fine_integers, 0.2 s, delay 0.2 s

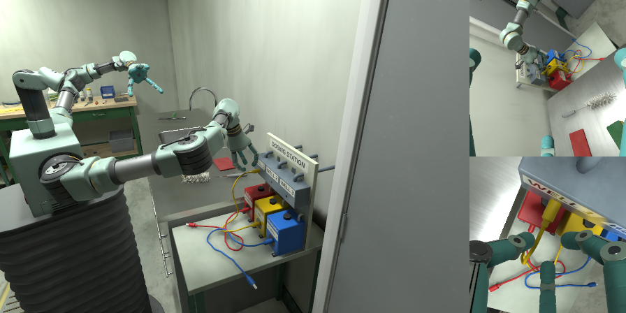R 637 -287 1115, 32 -9 -94, -31 -95 -1, 33, tips 0 -24 146, 21 13 146, -21 12 146. L 446 197 1391, 2 -93 -38, -89 16 -43, 142, tips 0 82 147, 71 -41 147, -71 -41 147. Base. Camera 51 -1006 1580, 54 73 -42, 80 -60 -2
63679,-28740,111540,30150,-4905,5249,3300,0,-2436,14641,2122,1252,14648,-2122,1227,14618,44566,19709,139110,11646,-18897,12885,14210,0,8201,14657,7108,-4104,14653,-7110,-4104,14653,0,0,0

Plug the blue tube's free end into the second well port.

55132,-34069,112032,28565,-10581,2612,3325,0,-2446,14639,2130,1269,14644,-2143,1226,14614,44522,19758,139118,11647,-18909,12893,14210,0,8202,14656,7108,-4104,14653,-7110,-4104,14653,8,2,1
